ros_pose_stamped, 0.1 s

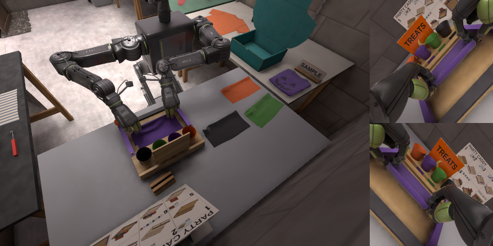R 407 -387 56, 13 0 -99, 96 25 13, 0, tips 17 43 122, 24 57 125, 6 55 124, -10 43 56, -22 41 51. L 410 -207 55, 13 0 -99, -95 30 -12, 0, tips 17 -43 122, 23 -58 124, 6 -56 124, -10 -43 56, -22 -42 51. Base. Camera 874 -416 725, -47 30 -83, 53 85 1
right_pose: {position: {x: 0.4067, y: -0.3874, z: 0.0564}, orientation: {x: 0.609, y: 0.790, z: 0.039, w: 0.054}}
right_gripper: {position: 0.0000}
right_thumb: {thumb_x: 0.0170, thumb_y: 0.0427, thumb_z: 0.1221}
right_index: {index_x: 0.0236, index_y: 0.0572, index_z: 0.1247}
right_middle: {middle_x: 0.0057, middle_y: 0.0551, middle_z: 0.1237}
right_ring: {ring_x: -0.0097, ring_y: 0.0428, ring_z: 0.0560}
right_little: {little_x: -0.0217, little_y: 0.0415, little_z: 0.0512}
left_pose: {position: {x: 0.4095, y: -0.2071, z: 0.0550}, orientation: {x: -0.592, y: 0.803, z: -0.038, w: 0.051}}
left_gripper: {position: 0.0000}
left_thumb: {thumb_x: 0.0168, thumb_y: -0.0425, thumb_z: 0.1218}
left_index: {index_x: 0.0233, index_y: -0.0576, index_z: 0.1245}
left_middle: {middle_x: 0.0060, middle_y: -0.0559, middle_z: 0.1236}
left_ring: {ring_x: -0.0104, ring_y: -0.0433, ring_z: 0.0556}
left_little: {little_x: -0.0220, little_y: -0.0420, little_z: 0.0509}
base: {forward: 0.0000, left: 0.0000, turn_left: 0.000}

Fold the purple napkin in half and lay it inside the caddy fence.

right_pose: {position: {x: 0.3979, y: -0.3869, z: 0.0473}, orientation: {x: 0.609, y: 0.790, z: 0.039, w: 0.055}}
right_thumb: {thumb_x: 0.0161, thumb_y: 0.0492, thumb_z: 0.1192}
right_index: {index_x: 0.0225, index_y: 0.0513, index_z: 0.1226}
right_middle: {middle_x: 0.0063, middle_y: 0.0526, middle_z: 0.1219}
right_ring: {ring_x: -0.0098, ring_y: 0.0424, ring_z: 0.0561}
right_little: {little_x: -0.0214, little_y: 0.0415, little_z: 0.0512}
left_pose: {position: {x: 0.4018, y: -0.2060, z: 0.0460}, orientation: {x: -0.592, y: 0.803, z: -0.042, w: 0.055}}
left_thumb: {thumb_x: 0.0166, thumb_y: -0.0488, thumb_z: 0.1198}
left_index: {index_x: 0.0225, index_y: -0.0528, index_z: 0.1227}
left_middle: {middle_x: 0.0058, middle_y: -0.0529, middle_z: 0.1223}
left_ring: {ring_x: -0.0106, ring_y: -0.0436, ring_z: 0.0553}
left_little: {little_x: -0.0215, little_y: -0.0420, little_z: 0.0509}
